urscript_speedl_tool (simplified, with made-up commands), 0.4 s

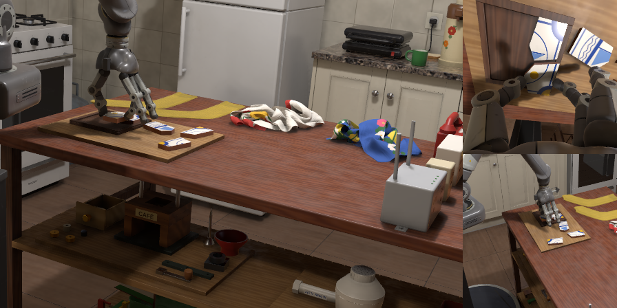R -277 493 1916, 2 100 -1, 95 -2 -32, 51, tips 0 -39 176, 30 100 174, 0 35 178, -30 100 174. Camera 560, 2 30 96, 100 -8 0

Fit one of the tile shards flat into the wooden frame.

speedl(in_tool([0.003, -0.003, 0.023, -0.06, 0.01, -0.02]), a=5)
rq_move(194)
set_thumb([0.000, 0.000, 0.000])
set_index([0.000, 0.000, 0.000])
set_middle([0.000, 0.000, 0.000])
set_ring([0.000, 0.000, 0.000])
